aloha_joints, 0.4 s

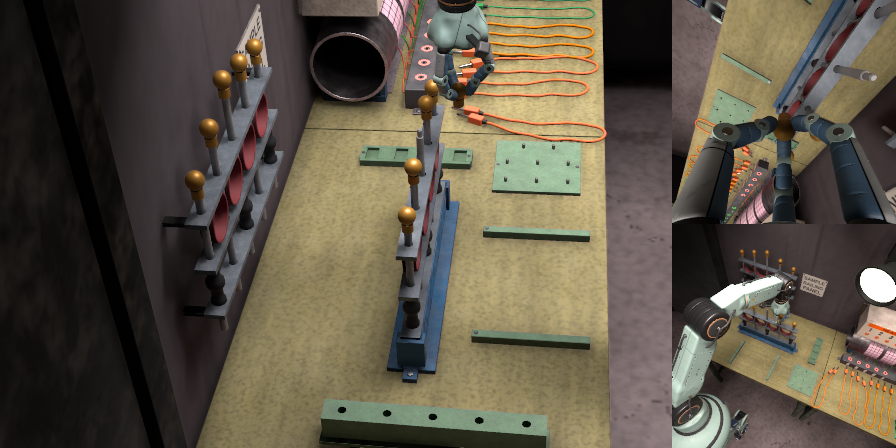R joints 18 25 74 2 74 -18, 526 -171 341, 0 0 -100, 100 -1 0, 18, tips 0 -17 146, 15 9 146, -15 9 146. Torso joints 289. Base. Camera 385 1378 1319, 18 -76 -63, -98 -17 -8
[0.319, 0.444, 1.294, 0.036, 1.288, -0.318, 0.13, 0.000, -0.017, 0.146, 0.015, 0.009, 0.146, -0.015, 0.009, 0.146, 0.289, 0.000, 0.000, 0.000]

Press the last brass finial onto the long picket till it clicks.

[0.187, 0.492, 1.091, 0.025, 1.440, -0.180, 0.03, 0.000, 0.007, 0.132, -0.014, -0.009, 0.124, 0.013, -0.007, 0.125, 0.289, 0.000, 0.000, 0.000]
